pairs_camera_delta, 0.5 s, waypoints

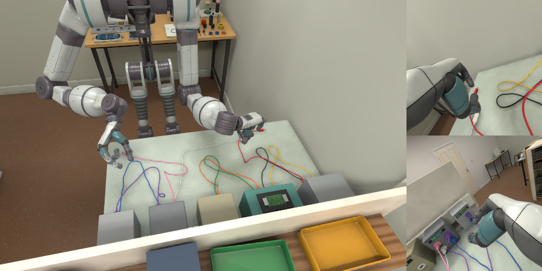R -312 100 926, 62 78 -1, -68 53 -50, 16, tips 21 33 153, 23 83 155, 9 55 93. L 249 -15 1138, 27 45 85, -73 68 -13, 10, tips 24 -37 134, 26 -80 135, 9 -54 93. Base. Camera 943, 4 -65 -76

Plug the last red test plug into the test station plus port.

R: position x=+0 y=+0 z=+0 thumb thumb_x=+0 thumb_y=+0 thumb_z=+0 index index_x=-1 index_y=+0 index_z=+0 middle middle_x=+0 middle_y=+0 middle_z=+0 | L: position x=+16 y=-14 z=+41 rotation rx=-8.6 ry=-18.0 rz=-26.8 grip=+1 thumb thumb_x=+0 thumb_y=+0 thumb_z=+0 middle middle_x=+0 middle_y=+0 middle_z=+0 | base forward=+0 left=+0 turn_left=+0.0
